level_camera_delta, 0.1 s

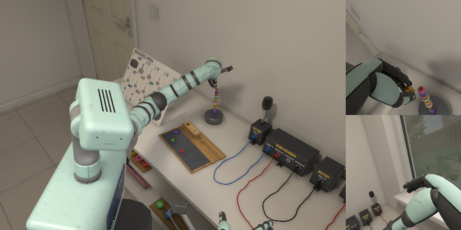R 151 543 332, 45 44 78, 90 -21 -39, 81, tips 13 -10 103, 18 89 104, 3 90 105. L 204 752 1205, 32 94 11, 36 -1 -93, 9, tips 14 -26 105, 20 -48 105, 6 -47 105. Base. Camera 981, 0 62 79, 100 0 0

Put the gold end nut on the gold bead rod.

R500500500 L500498503501499500491t500492498i499505498m500504498 B500500500
